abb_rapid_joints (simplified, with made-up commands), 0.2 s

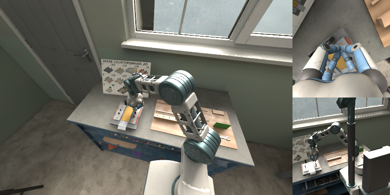R joints 1 -62 32 93 9 51 -134, 472 371 80, 12 2 -99, -98 -14 -12, 6, tips 0 -13 158, 13 0 158, 0 13 158, -13 0 158. Torso joints 577. Base. Camera 17 182 728, 65 16 -74, 24 -97 0
MoveAbsJ [0.7,-61.9,31.9,92.7,8.5,50.8,-133.9], v10, fine, tool0;
g_MoveTo 6.4;
Set_thumb [0.0,-12.6,157.7];
Set_index [12.6,0.0,157.7];
Set_middle [0.0,12.9,157.9];
Set_ring [-12.6,0.0,157.8];
Set_torso [577.1];
Set_base [0.0,0.0,0.0];

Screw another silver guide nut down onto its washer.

MoveAbsJ [0.8,-61.9,31.9,92.9,8.4,50.6,-133.7], v10, fine, tool0;
g_MoveTo 4.7;
Set_thumb [0.0,-11.8,157.2];
Set_index [12.1,0.0,157.5];
Set_middle [0.0,11.5,157.5];
Set_ring [-11.8,0.0,156.8];
